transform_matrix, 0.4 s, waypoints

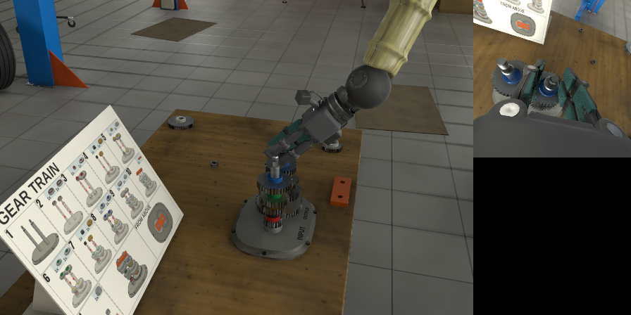R 755 -115 169, 70 -16 -69, -23 -97 -1, 35. Base. Camera 885 859 688, -3 -88 -48, -100 3 1
matrix: 0.671 -0.233 0.703 0.755 -0.171 -0.972 -0.159 -0.115 0.721 -0.013 -0.693 0.169; gripper: 0.035
base: 0.000 0.000 0.000

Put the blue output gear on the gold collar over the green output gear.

matrix: 0.675 -0.231 0.701 0.752 -0.171 -0.973 -0.157 -0.114 0.718 -0.014 -0.696 0.170; gripper: 0.050
